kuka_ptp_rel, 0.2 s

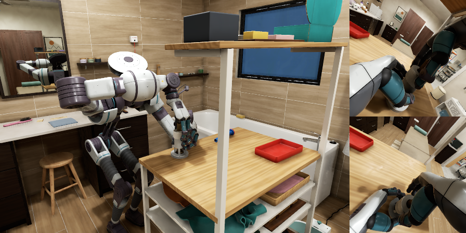R joints 152 42 -99 119 85 -93 102, 660 -100 127, -17 10 -98, 88 -44 -19, 75, tips 22 10 153, 30 106 155, 6 106 154. L joints 64 18 -27 130 40 -69 78, 655 -100 66, 1 -91 -41, -100 -1 0, 44, tips 20 -23 153, 29 -86 155, 6 -89 154. Torso joints 281. Camera 1319 -942 519, -61 74 -28, 77 63 -2

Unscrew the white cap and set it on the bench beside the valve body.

R: PTP_REL {A1 1.03, A2 -3.92, A3 -1.67, A4 -2.95, A5 5.60, A6 -7.68, A7 22.81}
R: GRIP(74.5)
R: SET_index({index_x -1.0, index_y -0.4, index_z 0.0})
L: PTP_REL {A1 -0.01, A2 0.05, A3 0.07, A4 0.07, A5 0.07, A6 0.00, A7 0.01}
L: GRIP(29.5)
